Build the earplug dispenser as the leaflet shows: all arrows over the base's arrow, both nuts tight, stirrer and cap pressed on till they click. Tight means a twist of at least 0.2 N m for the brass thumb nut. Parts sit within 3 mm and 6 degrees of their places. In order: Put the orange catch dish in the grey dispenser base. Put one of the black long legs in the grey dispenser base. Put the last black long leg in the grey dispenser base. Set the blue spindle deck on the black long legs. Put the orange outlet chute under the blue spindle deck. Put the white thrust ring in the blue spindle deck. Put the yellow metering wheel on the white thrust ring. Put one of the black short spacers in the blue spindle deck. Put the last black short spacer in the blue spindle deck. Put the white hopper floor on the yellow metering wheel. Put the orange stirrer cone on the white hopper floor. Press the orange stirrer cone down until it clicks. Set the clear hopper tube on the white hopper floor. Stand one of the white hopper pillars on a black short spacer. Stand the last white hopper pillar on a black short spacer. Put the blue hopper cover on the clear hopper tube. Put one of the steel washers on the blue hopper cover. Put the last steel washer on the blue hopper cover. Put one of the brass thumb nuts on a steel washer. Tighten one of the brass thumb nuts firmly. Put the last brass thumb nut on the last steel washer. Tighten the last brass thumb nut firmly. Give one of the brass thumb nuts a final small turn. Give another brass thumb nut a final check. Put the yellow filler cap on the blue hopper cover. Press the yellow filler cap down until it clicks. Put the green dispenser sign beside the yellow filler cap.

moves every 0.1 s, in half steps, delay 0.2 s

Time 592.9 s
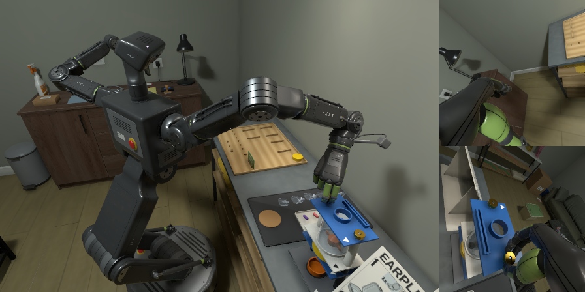C534 R579642384498600502448501414017t514531624i524564625m506563625r490542556l478542551e523566391 L386612597500600500433500426096t515512623i521394624m504394625r487393622l472396602e318593533

R500498498m500495498
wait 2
R500498498500498500500t502511497i499496499m500496498
R500498498500494500500t501504499i500498499m500498499
R498496500500488500500t500499500i500501500m500501500
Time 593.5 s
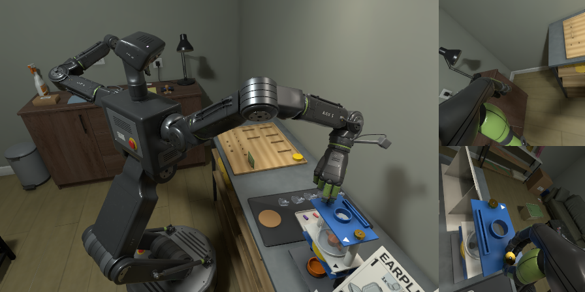C534 R579642384498600502449501414018t514530624i523563625m506563625r490543556l478542551e523566391 L386612597500600500433500426096t515512623i521394624m504394625r487393622l472396602e318593533

R498496500500476500500t500497500i500503500m500503500
R500498500502446498500t499496500i500505500m500506500
R500498500502418498500t500495500i500506500m500508500r500499502l500499501e447472471
R498498502502404498500i500504500m500505500r500498506l501498505
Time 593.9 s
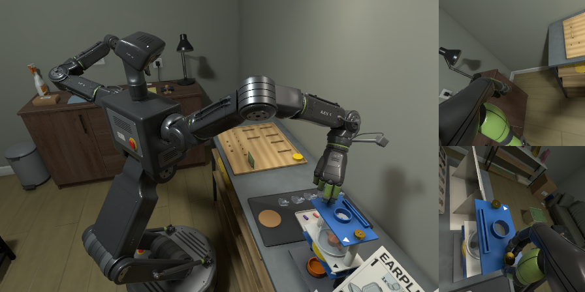C534 R578642384497600502462501408023t515527624i523565625m506565625r490543556l478542551e519564388 L386612597500600500433500426096t515512623i521394624m504394625r487393622l472396602e318593533

R498498502502400496500r500499504l500498504
R498498502502400496500m501500500r500499503l501498506
R498498502502402498500r500498504e425498451
R500498502502402498500l501499504
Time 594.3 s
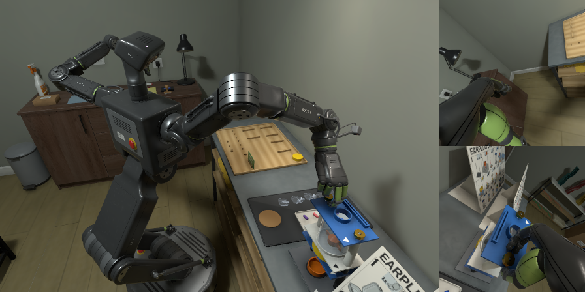C534 R578642384498600503532504405032t515523624i523570625m506571625r490541561l478540555e504560379 L386612597500600500433500426096t515512623i521394624m504394625r487393622l472396602e318593533

R500498502502404496500
R500500502500408496500r500500502
R500500500500416498500
R502498500502422498500r500501501
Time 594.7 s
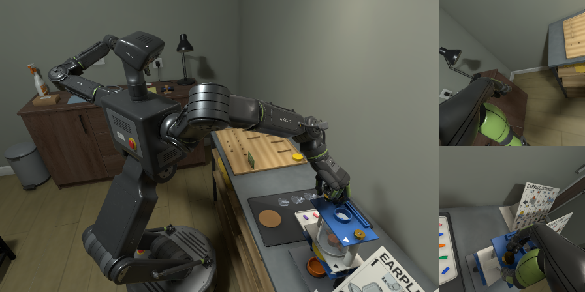C534 R578641385498600503587504451032t515523624i523570625m507571625r490539564l479539559e490565368 L386612597500600500433500426096t515512623i521394624m504394625r487393622l472396602e318593533

R502498500502422498500r500501501
R502500500500422498500
R502500500500420498500
R502500500500418498500
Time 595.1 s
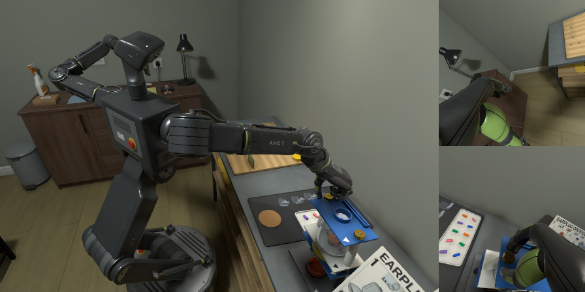C534 R578641385497600503600502508032t515523624i523570625m507571625r490540566l479539559e484580357 L386612597500600500433500426096t515512623i521394624m504394625r487393622l472396602e318593533

R502500502502414498500
R500500502502406498500
R502500502500402498500
R502500500500400496500
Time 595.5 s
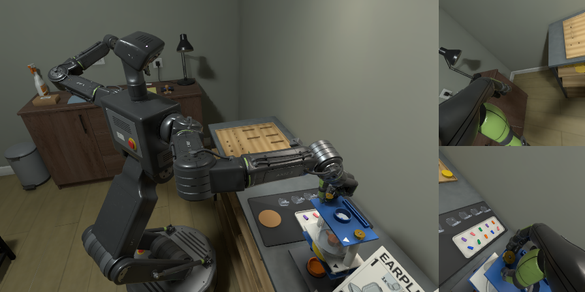C534 R578641384497600503570500571032t515523624i523570625m507571625r490540566l479539559e491599353 L386612597500600500433500426096t515512623i521394624m504394625r487393622l472396602e319593533

R502498500502400496500
R500498500500400498500
R500500502500422498500
R500500502498462500500
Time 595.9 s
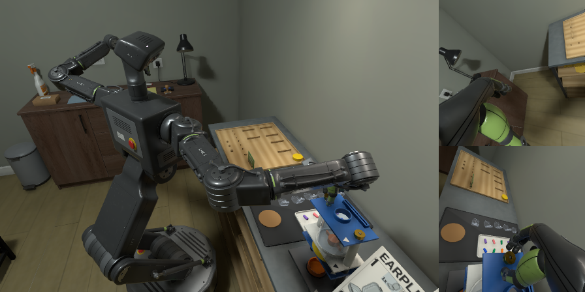C534 R578641384498600503503497600032t515523624i523570625m507571625r490540566l479539559e510605360 L386612597500600500433500426096t515512623i521394624m504394625r487393622l472396602e318593533

hold
hold
hold
R500500502500504500500t500505500i500496500m500495500
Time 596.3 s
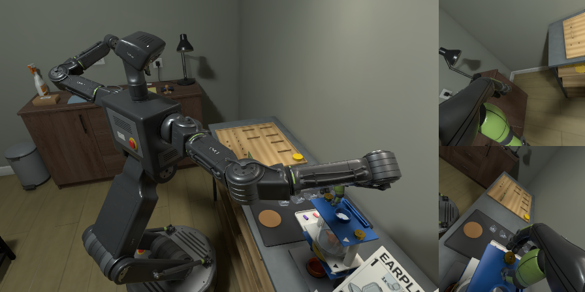C534 R578641384498600503486497599032t515523624i523570625m507571625r490540566l479539559e514606363 L386612597500600500433500426096t515512623i521394624m504394625r487393622l472396602e318593533

R502500504500508500500
R502498504500518502500t500505500i500496500m500495500
R500498502498534502500t500504500i500496500m500495500
R500500500496564502500t500504500i500496500m500495500
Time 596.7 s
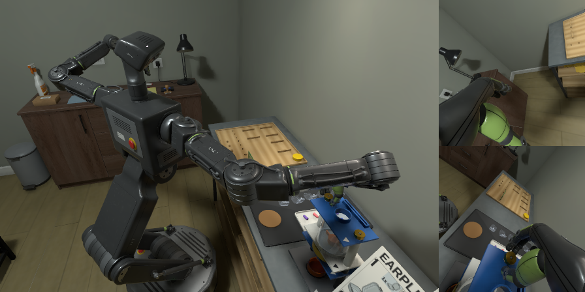C534 R578641384497600503493497600024t515528624i523566625m507566625r490540566l479539559e513605362 L386612597500600500433500426096t515512623i521394624m504394625r487393622l472396602e318593533

R498500500496594502500t500504500i500496500m499500500
R498498500498608502500t500502500i500499500m499497499
R498498500498608502500t501508498i499496499m499493497r500500498l500501499
R500498500498602500500t502514495i499493497m500488495r500500497l501500497e421434489
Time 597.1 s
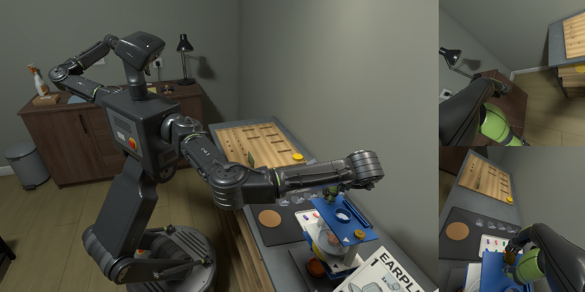C534 R578641384497600502552500586020t515531625i524564626m506567626r490540566l479539559e497602355 L386612597500600500433500426096t515512623i521394624m504394625r487393622l472396602e318593533

R502498502498598500500t502516494i498491497
R500498502498590500500r500500497l501500497
R500498500498580500500r500500497
R500498500498576500500l500500498
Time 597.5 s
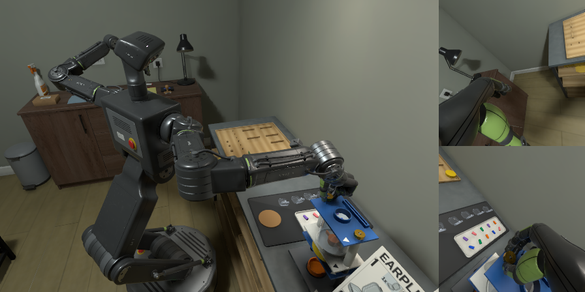C534 R578642385497600502595502531017t516532624i524564625m506565625r490540563l479539556e484585356 L386612597500600500433500426096t515512623i521394624m504394625r487393622l472396602e318593533

R502496500498576502500t500515495i499492498r500500497l500500498
R502498500498578502500e527424556
R500498500498580502500r500501497l500501498e535472529
R502498498498592502500e548496518
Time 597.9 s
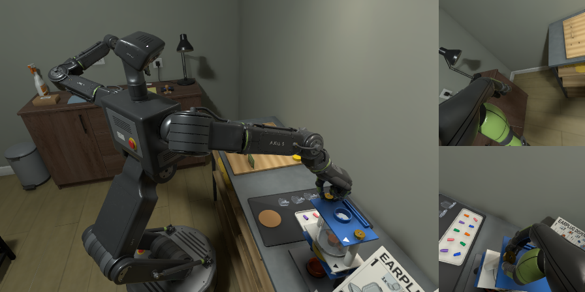C534 R578642385497600503598503482017t516532624i524564625m506565625r490540560l479539554e487566366 L386612597500600500433500426096t515512623i521394624m504394625r487393622l472396602e318593533

R502498498498604502500
R502496498496608504500r500501498l500501499
R502498500496610504500
R502498500498610504500i498494498m499492497l500501499
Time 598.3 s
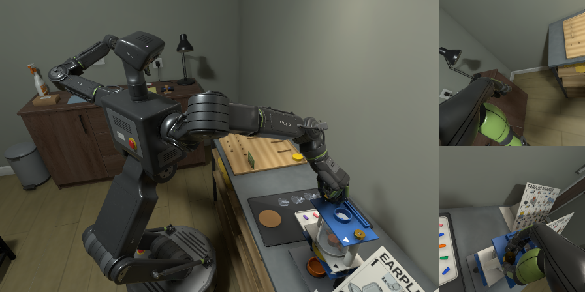C534 R578642385498600503555504417017t516531624i524563625m506564625r490541557l479540552e501564373 L386612597500600500433500425096t515512623i521394624m504394625r487393622l472396602e318593533

R500498498498610504500r499501499l500501499
R500498498498608504500e573518551
R500498498498604504500
R498496498500570502500
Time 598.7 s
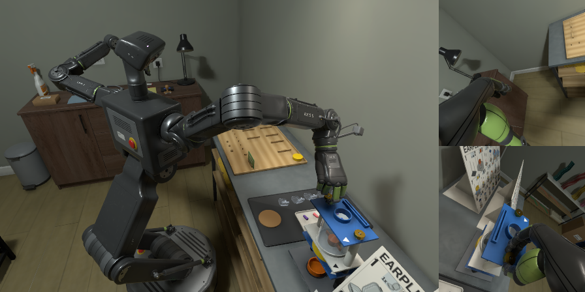C534 R579642384498600502478502402017t515531624i523562625m505563625r490542556l478542551e518567383 L386612597500600500433500426096t515512623i521394624m504394625r487393622l472396602e318593533

R498496500500528502500
hold
R498496498502502500500
hold
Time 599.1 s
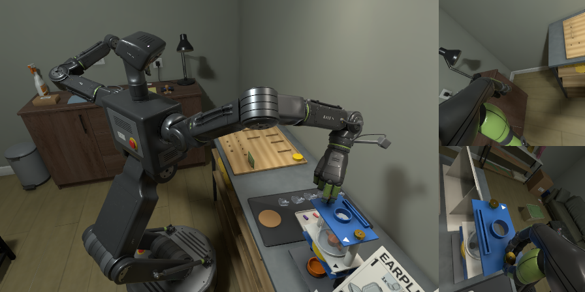C534 R579642384497600502449500414017t514531624i523562625m505564625r490542556l478542551e523570387 L386612597500600500433500426096t515512623i521394624m504394625r487393622l472396602e318593533

R498498500500500500500
hold
hold
hold
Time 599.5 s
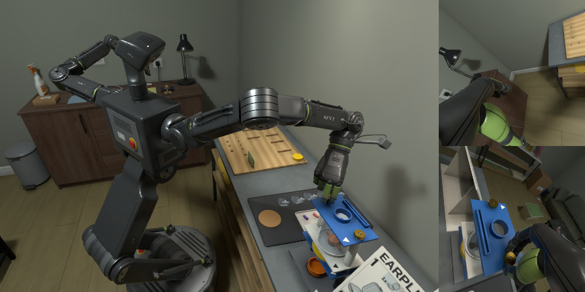C534 R579642384498600502448500414017t514531624i523562625m505564625r490542556l478542551e523570387 L386612597500600500433500426096t515512623i521394624m504394625r487393622l472396602e318593533

Rr500501500
R498496500502498500500t501508498i500498499m500496499
R498496500502494500500t500499500i500501500m500501500r500499500
R498498500502486500500t500497500i500502500m500502500r500499500
R498498500502474500500t500496500i500504500m500504500
R498498502502446498500t500495500i500507500m500506500r500499502l500499502
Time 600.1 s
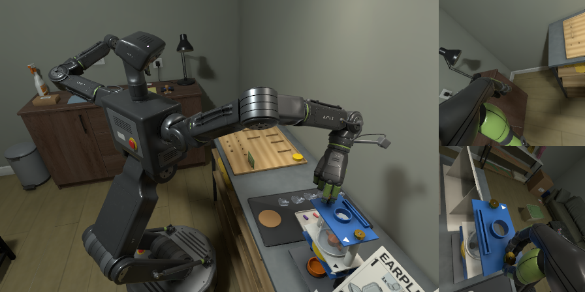C534 R579642384498600502453501412021t515529624i524563625m505565626r490542556l478542551e522569386 L386612597500600500433500426096t515512623i521394624m504394625r487393622l472396602e318593533

R498498502502418498500t500495500i500505501r500499503l500499503
R498498502502404498500m501503500r500499508l501498506
R498498502502402498500t500499500i500501500l501499504e430480460
R500498502502402496500l500500503
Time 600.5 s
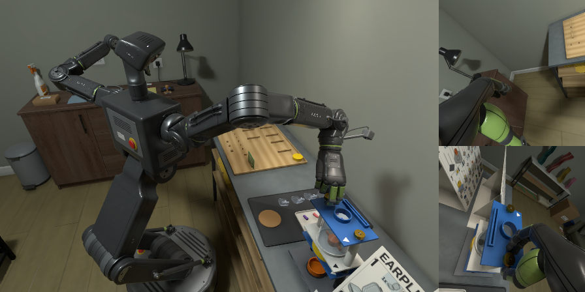C534 R578642384497600503505503400032t514523624i524570626m505571626r490540560l478540554e513565380 L386612597500600500433500426096t515512623i521394624m504394625r487393622l472396602e318593533

R500498502502402496500r500500502l500500502
R500500502502400498500r500500502
R500500500502402498500
R500498500502408498500l501500501
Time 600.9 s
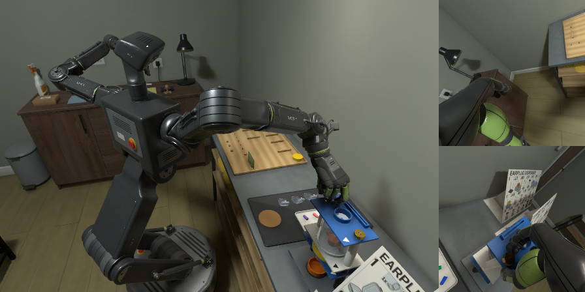C534 R578642385497600503577504437032t514523624i524570625m506571626r490540565l478540558e496565370 L386612597500600500433500426096t515512623i521394624m504394625r487393622l472396602e318593533

R500498500502414498500
R502498500500418496500
R502498500500422496500l500499501
R502500500500424498500
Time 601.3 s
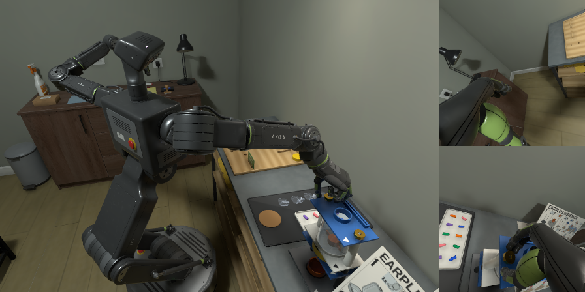C534 R578642385498600503599503488032t514523624i524570625m506571626r490540566l479540559e485574360 L386612597500600500433500426096t515512623i521394624m504394625r487393622l472396602e318593533

R502500500502422498500
R502500502502418498500
R502500502500412498500
R502500500500404498500
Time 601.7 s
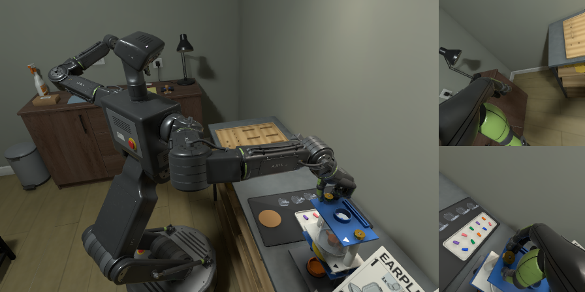C534 R578642384498600503590501544032t514523624i524570625m506571626r490540566l478539559e485592354 L386612597500600500433500426096t515512623i521394624m504394625r487393622l472396602e319593533

R502500500500400498500
R502500502502400498500
R502498502502400498500
R502498502500402496500
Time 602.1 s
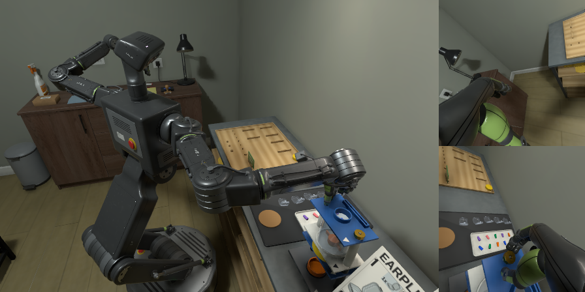C534 R578641384498600503537498593032t514523624i524570625m506571626r490540566l478539559e501604356 L386612597500600500433500426096t515512623i521394624m504394625r487393622l472396602e319593533

R500500502500426498500
R498500502498464500500
R498500500
hold
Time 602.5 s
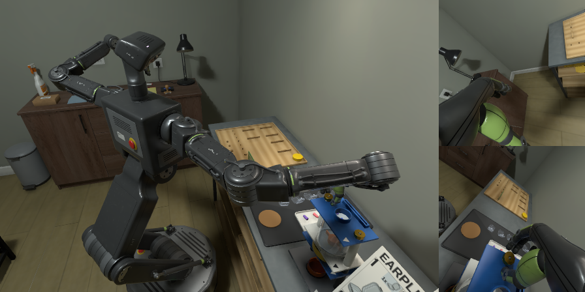C534 R579641384498600503486496599032t514523624i524570625m506571626r490540566l478539559e514606363 L386612597500600500433500426096t515512623i521394624m504394625r487393622l472396602e318593533

hold
hold
hold
R502500504
hold
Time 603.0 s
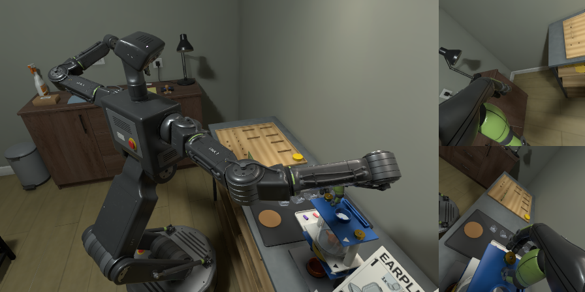C534 R578641384498600503486497599032t514523624i524570625m506571626r490540566l478539559e515606363 L386612597500600500433500426096t515512623i521394624m504394625r487393622l472396602e318593533

hold
Rt501501500m500498499
R500498504500504500500t501505500i500496500m500494499
R500498504500510500500m500495500
R500498502500520502500t500504500m500496500
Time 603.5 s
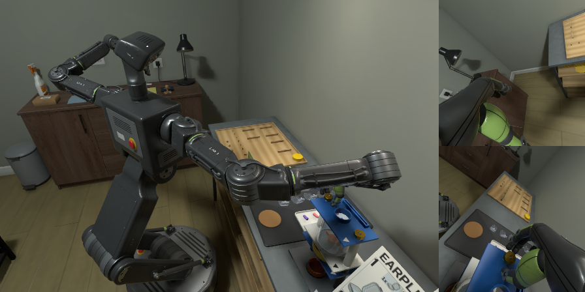C534 R579642384498600503487497599029t515525624i524569625m506569625r490540566l478539559e514606363 L386612597500600500433500426096t515512623i521394624m504394625r487393622l472396602e318593533

R500498502498534502500t500504500i500496500m500496500
R500498502498564502500m500495500
R498498502498592502500t500504500i500496500
R496498502498606502500t500502500i499500500m500499500
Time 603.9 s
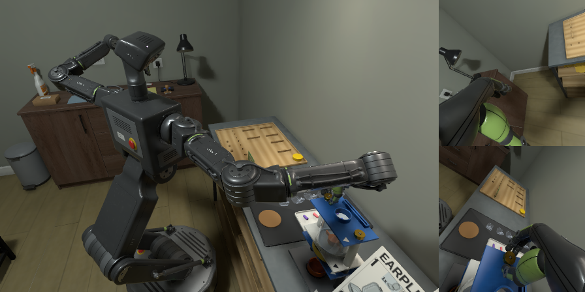C534 R579642385497600502516498599020t515529624i524565625m506564625r490540566l478539559e507605359 L386612597500600500433500426096t515512623i521394624m504394625r487393622l472396602e318593533

R498498502498610502500t502509498i499497499m500496498r500500498l500501499
R498498502498602502500t503516495i499494498m499492496r500500497l501500497
R500498502498596500500t503518494i499492497m499490495l501501497
R500498502498588500500t502517494i499491497m499488495r500500497e462400520
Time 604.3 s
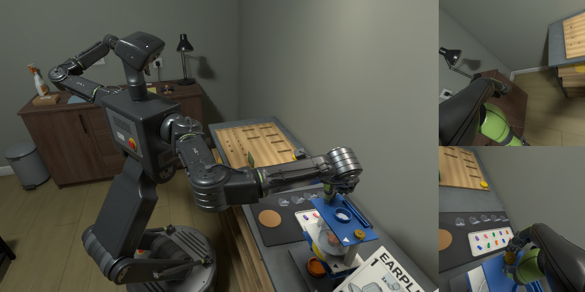C534 R578642385497600502580501560019t515531624i523564625m506565626r490540564l478539558e489597353 L386612597500600500433500426096t515512623i521394624m504394625r487393622l472396602e318593533

R500498504498582500500i499491498r500500497l501501498
R500498502498580502500l500500498e502400544
R500496502498578502500i499492498r500500497l500500498
R502498502498578502500e526442542
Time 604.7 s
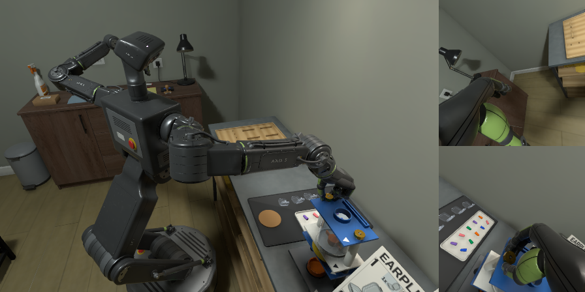C534 R578642385497600503600502508017t516531624i524563625m506564625r490540561l479540556e485575360 L386612597500600500433500426096t515512623i521394624m504394625r487393622l472396602e319593533

R502498502498580502500t501517495r500501497l500501498
R502498502498592502500t501515495i498493498m500490496l500501498
R502498502498604502500t501517495m500490496r500501498l500501498
R502498504498608502500t501518494r500501498l500501498
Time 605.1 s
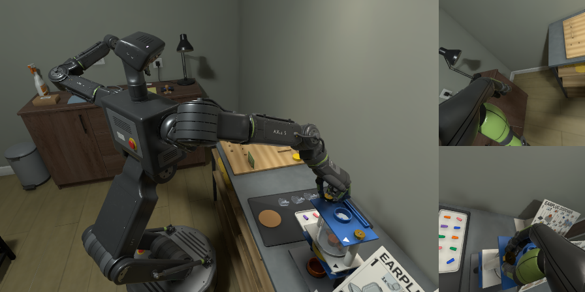C534 R578642385497600503582504443017t515531624i524563625m506563625r490541558l478541553e493564369 L386612597500600500433500426096t515512623i521394624m504394625r487393622l472396602e318594533

R502498502498610504500
R502498502498610504500r500501499
R502498502498610504500
R502498502498610502500
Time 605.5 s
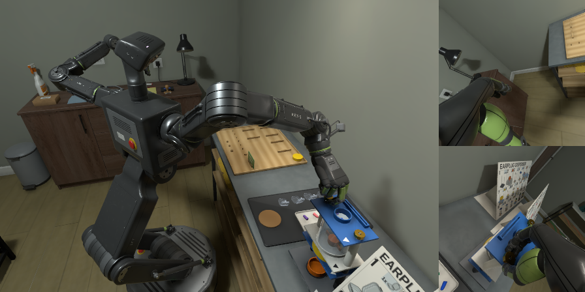C534 R578642385498600503525503403017t515531624i524563625m506563625r490542556l478542551e510563380 L386612597500600500433500426096t515512623i521394624m504394625r487393622l472396602e318594533

R502498500498602502500
R500498500500564502500
hold
Rt503515495i499494498m500491496r499501499
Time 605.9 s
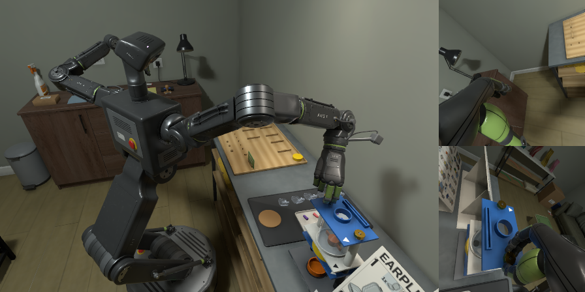C534 R579642384498600502452500413017t514531624i523563625m506563625r490542556l478542551e523569387 L386612597500600500433500426096t515512623i521394624m504394625r487393622l472396602e318594533

R500498502500500500500t503512497i499496499m500492497
hold
hold
R500498500500498500500t501509498i499496499m500494498
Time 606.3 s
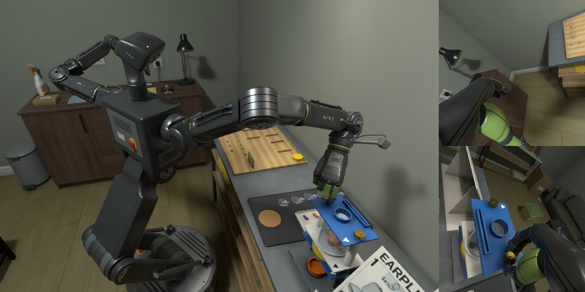C534 R578642384498600502448501414018t515531624i524563625m506563625r490543556l478542551e523570387 L386612597500600500433500426096t515512623i521394624m504394625r487393622l472396602e318594533

R500498500500494500500t500503499i500499499m500498499
R500498502500488500500t500499500i500501500m500501500
R500498502502476500500t500497500i500503500m500503500
R500496500502446498500t500495500i500505500m500505500e468476485
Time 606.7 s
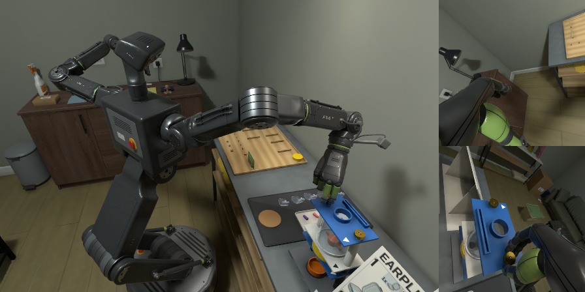C534 R578642384497600502452501412020t515529624i524564625m506564625r490543556l478542551e523569387 L386612597500600500433500426096t515512623i521394624m504394625r487393622l472396602e318594533

R500498500502418498500t500494500i500507500m500506500r500499504l501498504
R498496502502404496500i500504500l500499503
R498498502502400496500t500498500r500498507l501498506
R498498502502400498500m501500500r500499503
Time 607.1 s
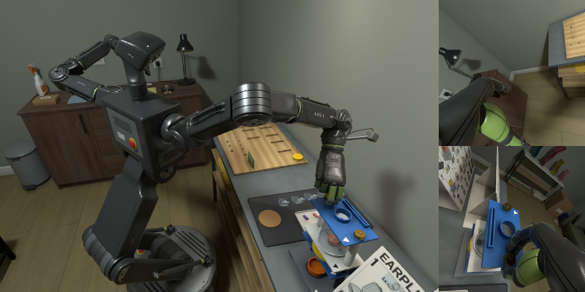C534 R579642384497600503495503400030t515524624i524570625m506569626r490542557l478541553e513564381 L386612597500600500433500426096t515512623i521394624m504394625r487393622l472396602e318593533

R498500502500402498500l500500503e424496457
R500498502502402496500r500500502l500500502
R500498502502402498500
R500498500502408498500
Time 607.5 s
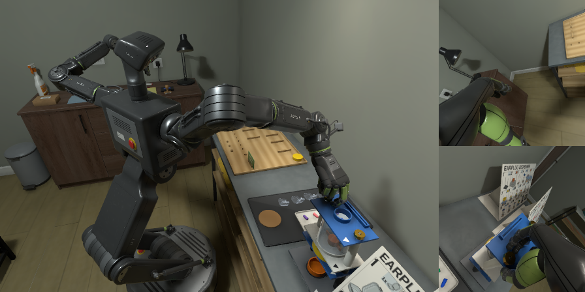C534 R578642385497600502564504423032t515523624i524570625m507570626r490541562l478540557e496564371 L386612597500600500433500426096t515512623i521394624m504394625r487393622l472396602e318594533

R502500500502414498500r500500502l501500501
R502500500502420496500r500500502
R502500500500422496500
R502498500500422498500
